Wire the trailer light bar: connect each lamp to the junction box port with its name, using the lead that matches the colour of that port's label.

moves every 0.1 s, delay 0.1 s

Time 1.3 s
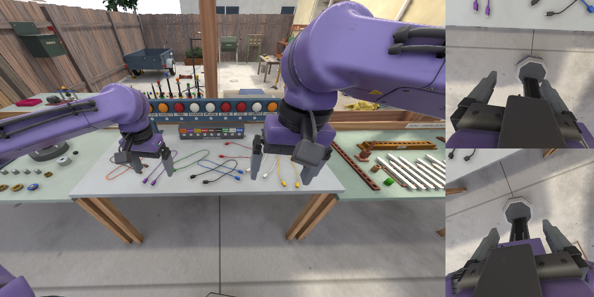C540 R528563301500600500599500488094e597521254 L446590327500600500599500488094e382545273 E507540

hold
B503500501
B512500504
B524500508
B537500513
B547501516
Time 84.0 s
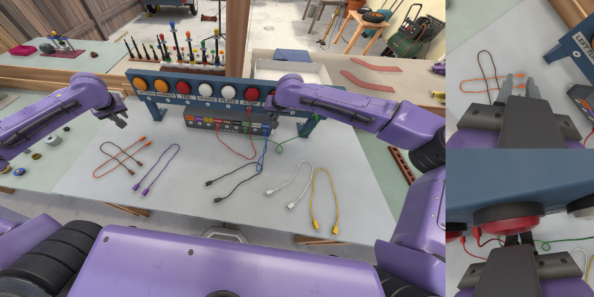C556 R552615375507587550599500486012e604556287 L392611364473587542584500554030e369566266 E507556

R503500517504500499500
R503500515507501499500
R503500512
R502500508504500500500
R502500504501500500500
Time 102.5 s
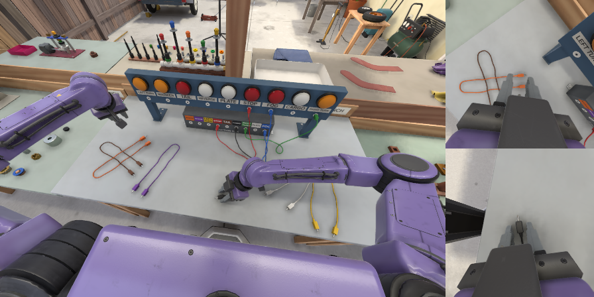C556 R498654294450586490480500598018e605584287 L392611363473587542584500554030e369566265 E507556

hold
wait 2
R501491500500504500500e504499497
R503481501500510500500
R507469503500517500500
R512461506500522500500
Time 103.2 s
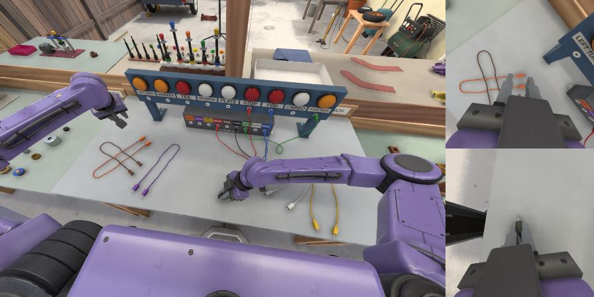C556 R499651294450586493486500599012e606583286 L392611363473587542584500554030e369566265 E507556

R518458509500525500500
R524458513500526500500e525475478
R530461517500526500500e527480473
R535464521500527500500
R540468524500527500500
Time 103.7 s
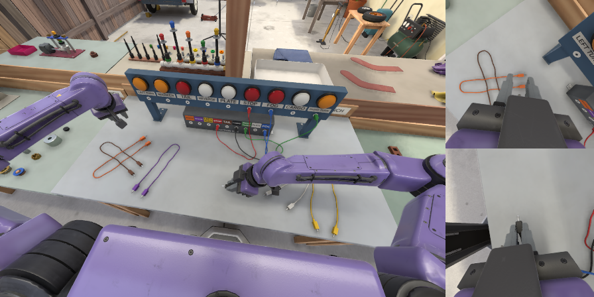C556 R507635299450586510519500598012e614574279 L392611364473587542584500554030e369566265 E507556

R544471528500527500500
R548474531500527500500
R550476534500527499500
R553479536500527499500
R554481539500527499500e516499468
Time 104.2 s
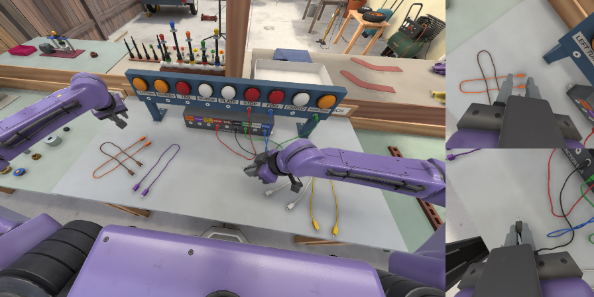C556 R525624311457586527554500584012e625568265 L392611364473587542584500554030e369566265 E507556

R555484541500527500500e512500472
R556486543500527500500e508500478
R555488544500527500500e506499484
R555490545500527499500
R552491546500527499500
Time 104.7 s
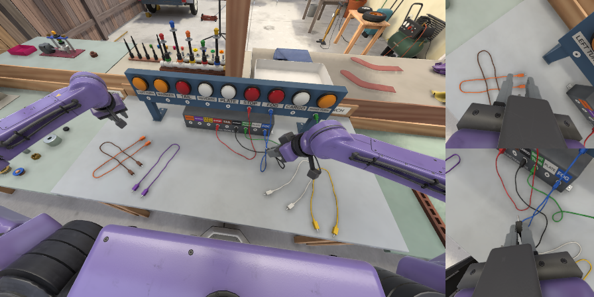C556 R546618327470586540580500559012e629567254 L392611364473587542584500554030e369566265 E507556

R551493547500527499500
R547495548500527500500
R544496549500528500500
R539497549500528500500
R535498549500527499500e488494526
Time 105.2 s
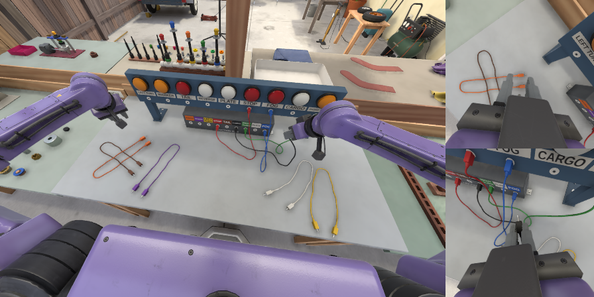C556 R565616346486587548596501526012e628565256 L392611364473587542584500554030e369566265 E507556

R529499549501527499500e485495530
R523500547501526499500e482496533
R515500539501522499500
R509500529500517500500
R504500517500510500500
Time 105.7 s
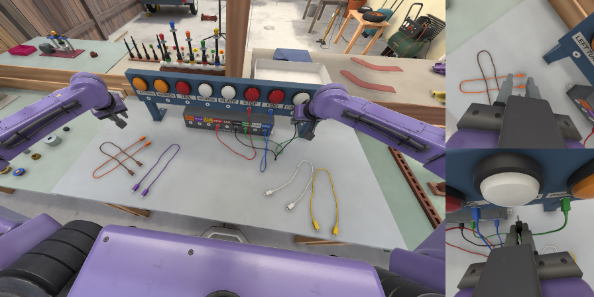C556 R575615364504587549600500492012e623563267 L392611363473587542584500554030e369566265 E507556

R501500508
hold
hold
hold
hold
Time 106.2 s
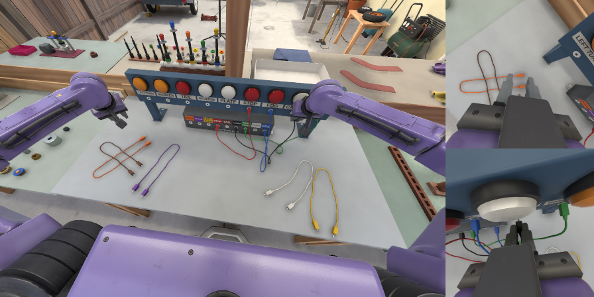C556 R576615367507587549599500485013e620562271 L392611364473587542584500554030e369566265 E507556

R500501503501500500500
R501501506502500499500
R501501508
R501500508502500500500
R501500509
R502499511
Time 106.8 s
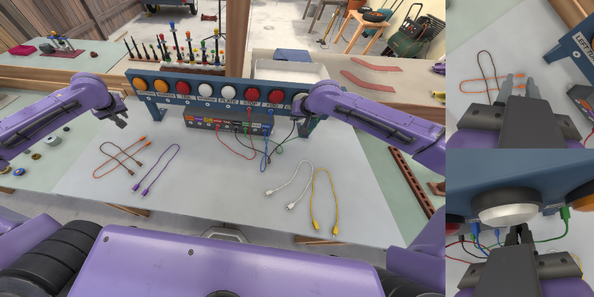C556 R576616369508586551599500485012e619562272 L392611363473587542584500554030e369566265 E507556

R503500515500500500500
R503500518
R503500517
R504500517504500499500
R504501516507500499500
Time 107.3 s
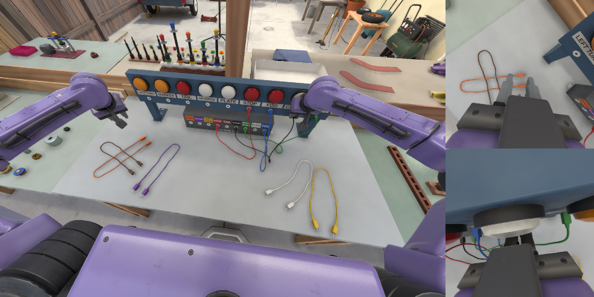C556 R576616373507587549599500486012e617562277 L392611364473586542584500554030e369566267 E507556

R503501513508500499500
R502500508504500500500 L500502503
R501500504501500500500
R502500503500500500500 L501502504
hold
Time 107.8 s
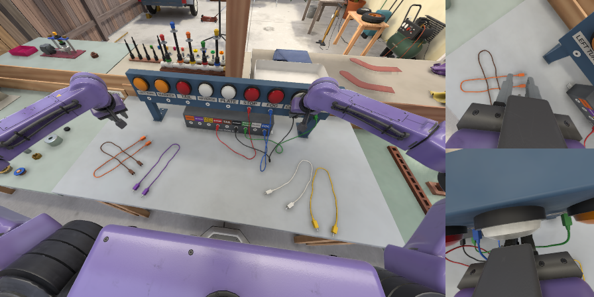C556 R576616373507586551599500486012e618562276 L392611364473586542584500554030e369566266 E507556

R501500504
hold
hold
R501500504500500500517 L501501501500496500500
R501500502500501500500 L501501500500491500500
R501497493501503500500e504501495 L503502497500484500500
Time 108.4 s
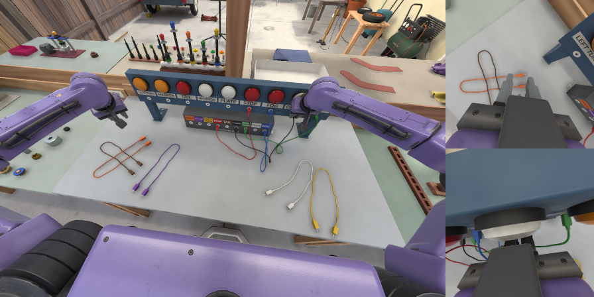C556 R577616373507586551599500486015e618562275 L392611364473587542584500555030e369566266 E507556

R501493478500505500500e510500486 L505502493500479500500
R508488459501509500500 L507503487500476500500
R518486445500511500500 L509503482500475500500
R529488438500513500500 L510505478500475500500
R538490438499513500500 L511506475500475500500
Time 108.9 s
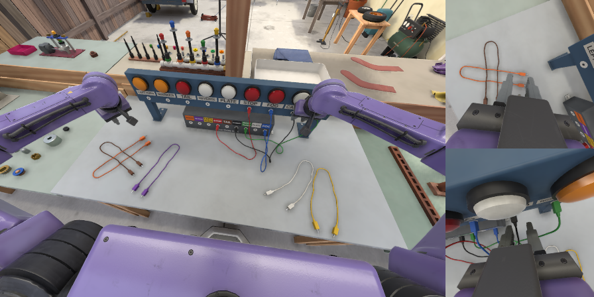C556 R579613363511585551598500478029e622561268 L394612360463587533566500575030e371560270 E507556

R548494444499513500500 L513507472500474500500
R557496452499513500500 L514509468499474500500
R564499460499513500500 L515510465499474500500
R568500465499513500500 L516511464499474500500e506488507
R566502469499512500500 L516511464500476500500
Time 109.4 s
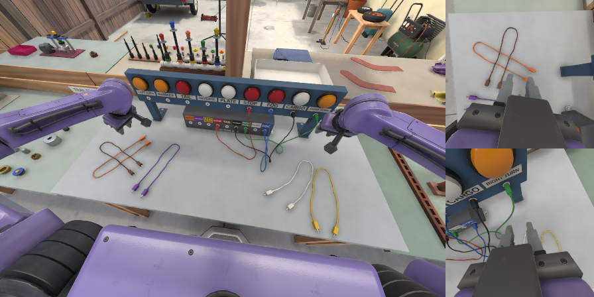C556 R597610343520586548592500462029e632564245 L399615349454587518537500593030e374555273 E507556

R562503471499512500500 L517512466500478500500e512476507
R561504472499512500500 L518513465499478500500e530441508
R563504473499512500500 L517513462499477500500e555410509
R569505472499514500500 L515513460499475500500e577400509
R572507472499515500500 L514513458500473500500e590411507
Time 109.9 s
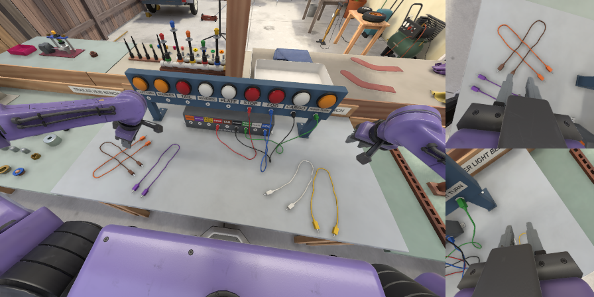C556 R622610331527586543585500447029e634572228 L407620335450587503507501600030e382540276 E507556

R566506475499517500500 L514514459501473500500e592432508
R552505482500518500500 L514515461501473500500e588452508
R534503489500515500500 L514517463501474500500e579469509
R518502494500510500500 L514519464500474500500e570482510
L514519466500474500500e560492511
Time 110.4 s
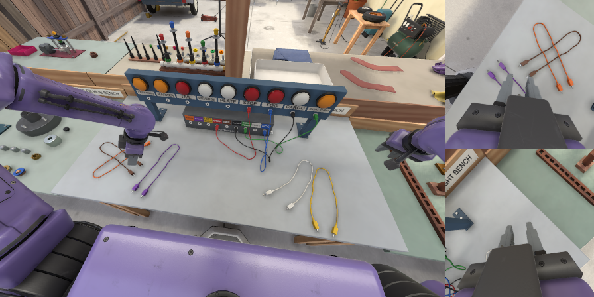C556 R646613323535586536572500430029e633576220 L412626319452586485471500596030e415513280 E507556

L513520468500474500500e551498512
L512520471500474500500e542503513
L510521474500475499500e535507515
L508522478500475499500e530511516
L507522482500475499500e527514518
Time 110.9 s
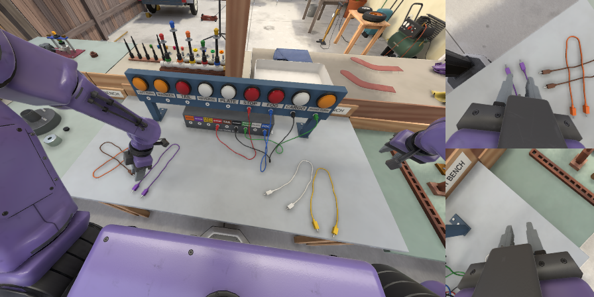C556 R648613322536586535569500427029e633576220 L417634307460586470440500580030e436512285 E507556

L505521487500476500500e522516519
L503519492500478500500e517516518
L501514496500483500500e513513515
L500509498e510509509
L500504499500495500500e508505504
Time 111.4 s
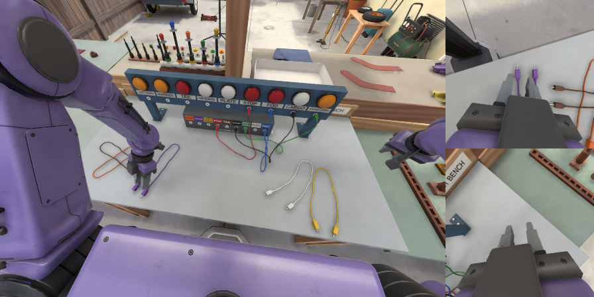C556 R648613322536586535569500427029e633576220 L419642301471586459418500557030e445518292 E507556

L500502500
hold
hold
L500500500
hold
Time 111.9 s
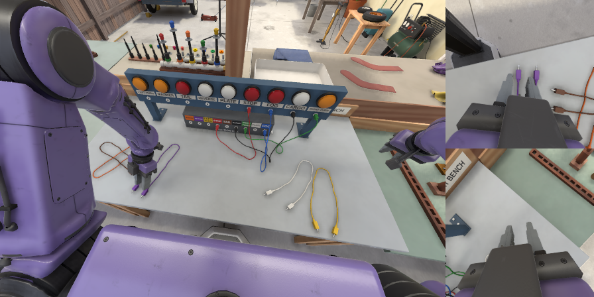C556 R648613322536586535569500427029e633576220 L419643301473586457415500553030e447519293 E507556

L500502499500499500500
L498513495500492500500e504511511
L496524492499486501500e507522521
L496529493499487501500e511527524
L497526496e513525520
L499518499e513518513
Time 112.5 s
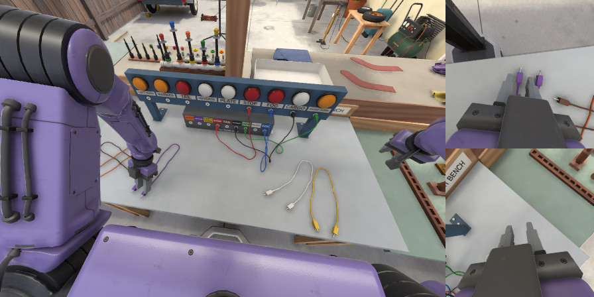C556 R648613322536586535569500427029e633576220 L418650299478586454410500543030e449524298 E507556

L500510499500499500500e511512507
L500505500e507506503
hold
hold
L500500500500500500470
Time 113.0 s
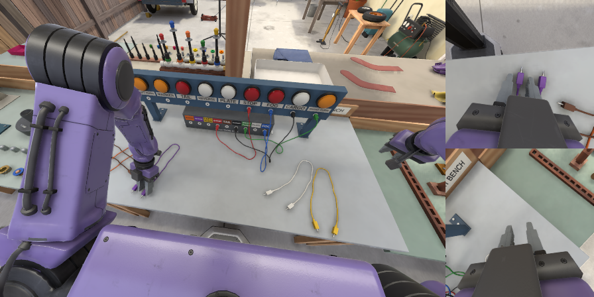C556 R648613322536587535569500427029e633576220 L418653299479586453409500542030e452529301 E507556

hold
hold
hold
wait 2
L500496500500504500500
L500491500500509500500
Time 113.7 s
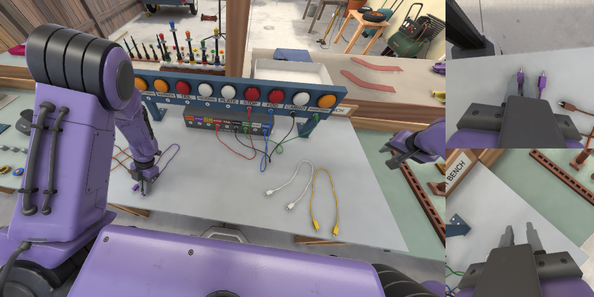C556 R648613322536586535569500427029e633576220 L418653299479586453409500542012e452529301 E507556

L502485502500516500500
L504482503500521500500
L506480505500524500500
L508480507500526500500
L509481510500526500500
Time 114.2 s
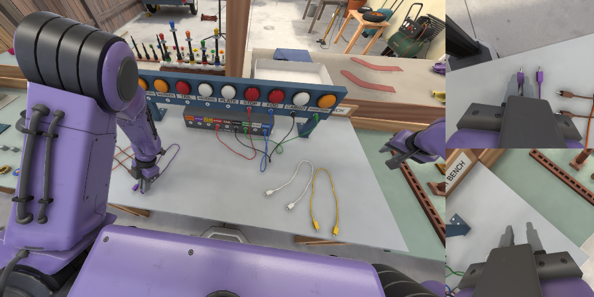C556 R648613322536586535569500427029e633576220 L419648300470586459419500559012e458525296 E507556

L511482512500526500500e512485477
L512484515500526500500e506485479
L514485517500526500500e499485482
L515486519500526500500e498486484
L517487521500526500500
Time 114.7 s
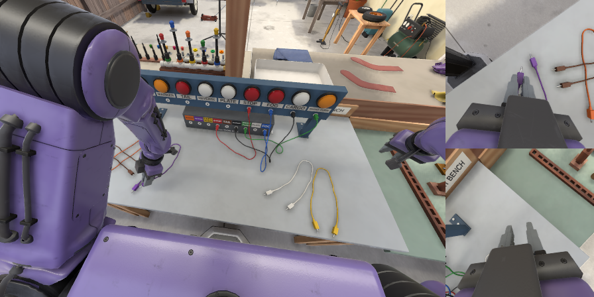C556 R648613322536587535569500427029e633576220 L423641305457586472445500584012e463519287 E507556

L518488522500526500500e502491486
L519490524500526499500e498492488
L519491525500526499500e497493490
L520492527500526499500e499495492
L520493528500526500500e503496493
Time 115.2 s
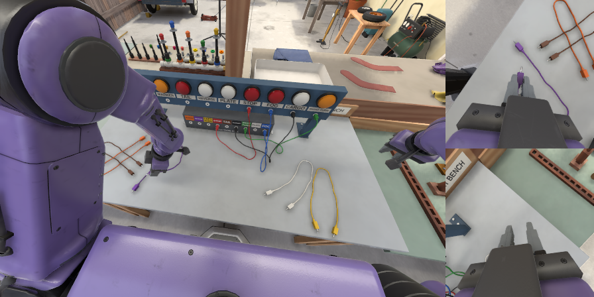C556 R648613322536587535569500427029e633576220 L430637314450586489478500598012e463515282 E507556

L521494528500526500500e499497496
L522494529500526500500e495497500
L523495530500526500500e494498501
L522497532501526500500e497500502
L522498532501526499500
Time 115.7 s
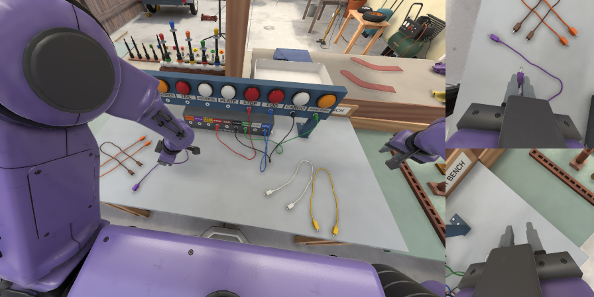C556 R648613322536586535569500427029e633576220 L439634325449586506514501599012e462514280 E507556

L522499533500526499500e493502507
L523500533500526499500e490502510
L522501533500526500500e491503511
L522502533500527500500e495505510
L521502534501527500500e497505510
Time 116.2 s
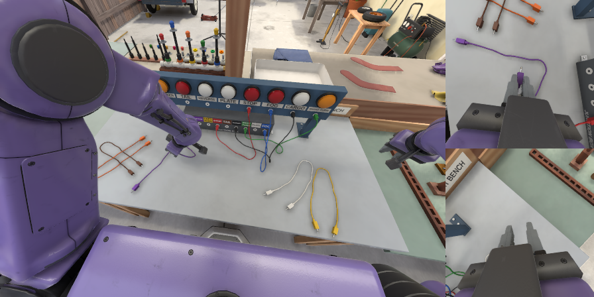C556 R648613322536586535569500427029e633576220 L447634338455586523547500588012e460514283 E507556

L521503533500526500500e497506510
L520504533500526499500e496507511
L519505532500526499500e495507512
L518505531500526499500e494508512
L517506530501526500500e493508513
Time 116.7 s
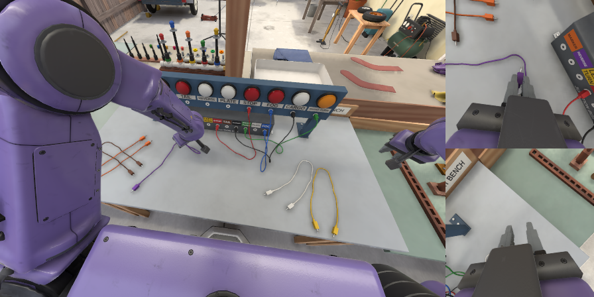C556 R648613322536587535569500427029e633576220 L455635351467587537575500566012e458517288 E507556

L516507529501526500500e492509513
L515507528501527500500e491509514
L514508527500527500500e490510515
L512509527500526500500e488511516
L511510527500526500500
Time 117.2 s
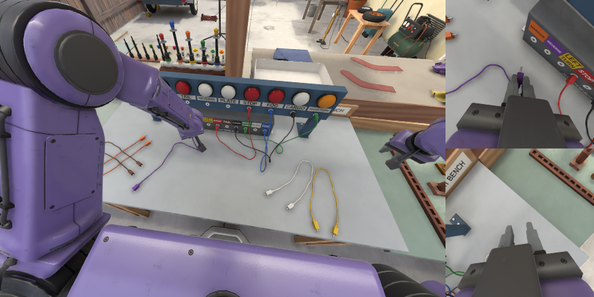C556 R648613322536586535569500427029e633576220 L462638362482586547594500535012e454521293 E507556

L509510527500526499500
L508510528500526499500
L507510527500525500500
L505509523500521500500
L503507517500516500500
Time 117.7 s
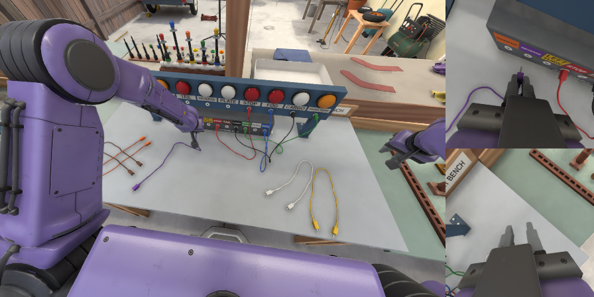C556 R648613322536587535569500427029e633576220 L466642373500587550600500500012e446527300 E507556

L501504511501510500500
hold
hold
hold
hold
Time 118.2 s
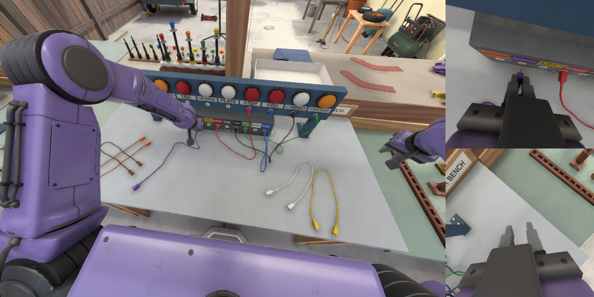C556 R648613322536586535569500427029e633576220 L466644378507586550599500486012e441530304 E507556

L500500500
L500500501500500499500
L501500504501500499500
L501500506
L501500508
L501500509
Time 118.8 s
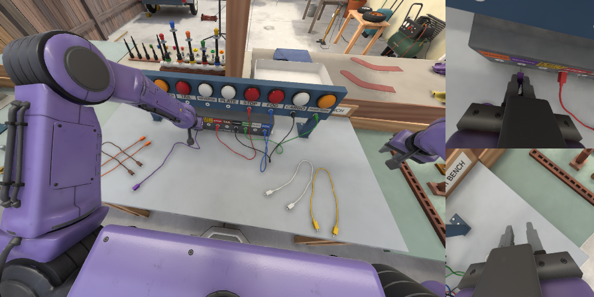C556 R648613322536586535569500427029e633576220 L467644379508586550599500486012e441531304 E507556

L501500510
L501500510
hold
hold
hold
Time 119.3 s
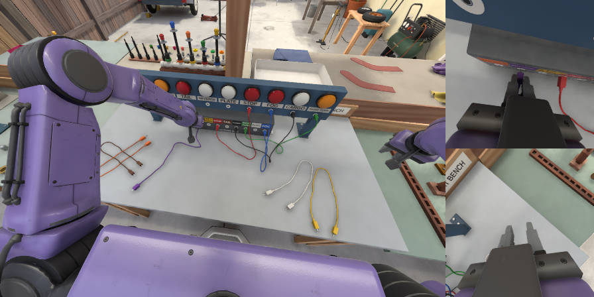C556 R648613322536586535569500427029e633576220 L467645381508586550599500486012e438533306 E507556

hold
L501500510
L502500515
L503500518502500500500
L502500518504500499500
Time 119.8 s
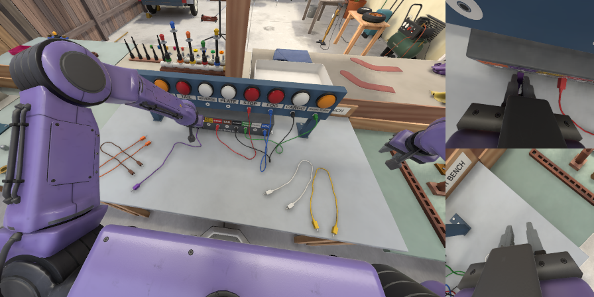C556 R648613322536586535569501427029e633576221 L467645383507587549599500486012e436534307 E507556

L502500518507500499500e521500500
L502500514507500499500e527496497
L501500509503500500500e524495496
L500500504499500500500e518495496
Le511496497
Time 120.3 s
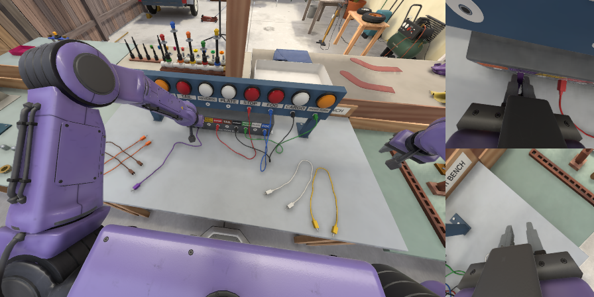C556 R648613322536586535569501427029e633576221 L467645384508585552599500485012e440534307 E507556

L501500503
L501500504
hold
hold
hold
L501500504500500500517
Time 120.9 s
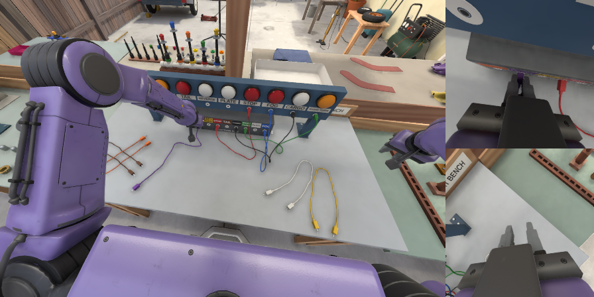C556 R648613322536586535569500427029e633576220 L467645383508586551599500485012e443533306 E507556

hold
hold
hold
L500498497500502500500
L499496494500507500500
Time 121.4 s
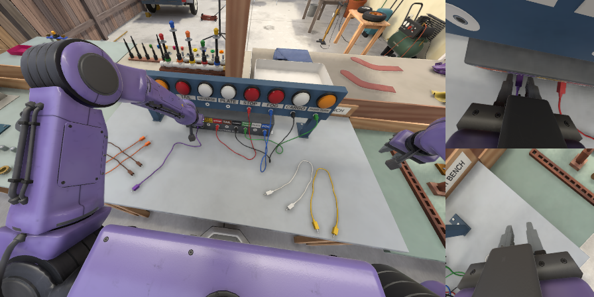C556 R648613322536587535569500427029e633576219 L467645384508586551599500485029e442533306 E507556

L497493490500513500500
L495490485500519500500
L493488481500523500500
L492488478500525499500
L490488477500526499500
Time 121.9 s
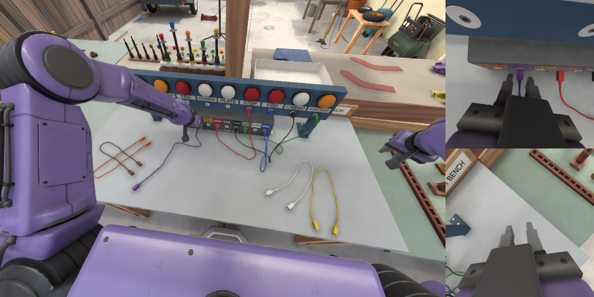C556 R648613322536587535569500427029e633576220 L466642380516586549595500469029e431531304 E507556

L489488477500526499500
L488489477500526500500
L487489477500526500500
L487490477500527500500
L486490477500527500500
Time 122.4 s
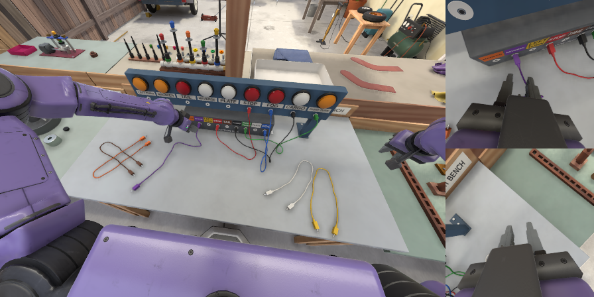C556 R648613322536587535569500427029e633576220 L462637371532586540579500438029e401539298 E507556

L485491477500527500500
L484492478500527500500
L483493478500527500500
L483493479500527500500
L483494479500526500500
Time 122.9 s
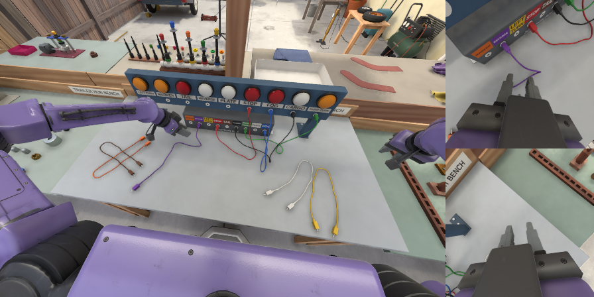C556 R648613322536587535569500427029e633576220 L456634362544586526551500414029e384552288 E507556

L482494481500526500500
L482494481500526500500
L482495481500527500500
L482496481500527500500
L481496481500527500500
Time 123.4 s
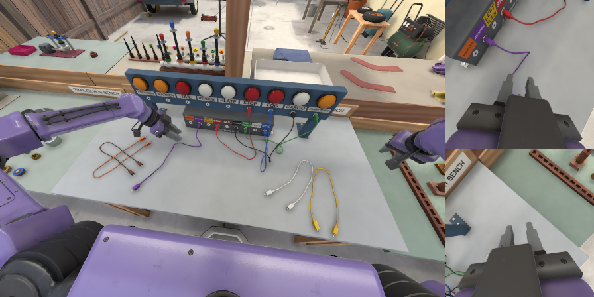C556 R648613322536586535569500427029e633576220 L449631354550586509518500402029e378558282 E507556

L480497480500526500500
L480497479500526500500
L479498478500526500500e495508494
L479498477500526500500
L479499476499526500500
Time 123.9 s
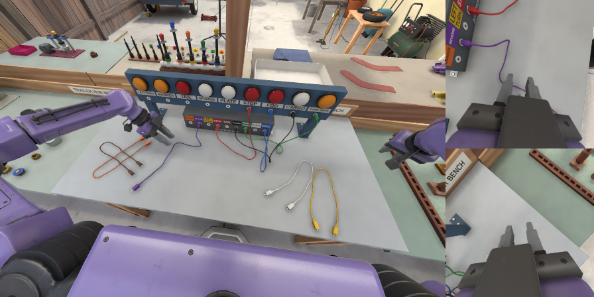C556 R648613322536586535569500427029e633576220 L441630346551586491482501402029e376560279 E507556

L479499476499526500500
L479500475500527501500
L480501475500527501500
L480501476500527501500
L480501476500526500500
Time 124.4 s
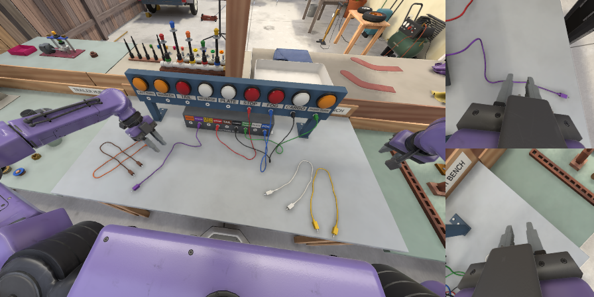C556 R648613322536587535569500427029e633576220 L433630337544586474449500414029e374562277 E507556

L480501477500526500500
L480502477500526500500
L481503478500526500500
L481504478500526500500
L482504478499526501500
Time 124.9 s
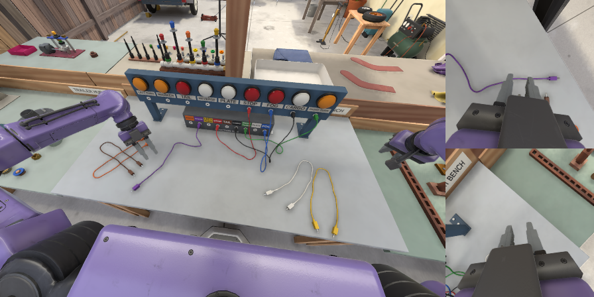C556 R648613322536586535569500427029e633576220 L425631327532586461422501438029e373563275 E507556

L482504479500526501500
L483505480500527501500
L483505481500527500500
L484506481500527500500
L485506482500526500500
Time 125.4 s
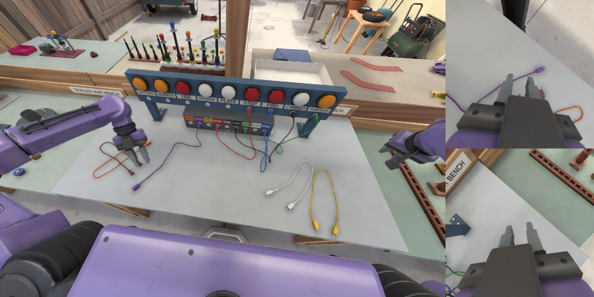C556 R648613322536586535569500427029e633576220 L419632319516586452405500469029e372564273 E507556

L486506483500526500500
L487507484500526500500
L488508485500526500500
L489508486500526500500
L490509487500526500500
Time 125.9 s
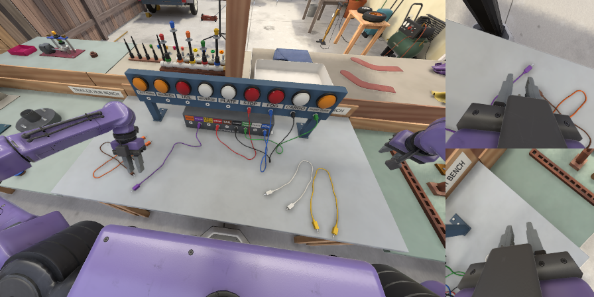C556 R648613322536586535569500427029e633576220 L413635312498587450400501505029e371566271 E507556

L491509489500526501500
L492510490500526501500
L493510491500526500500
L495510492500526500500
L496510493500526500500
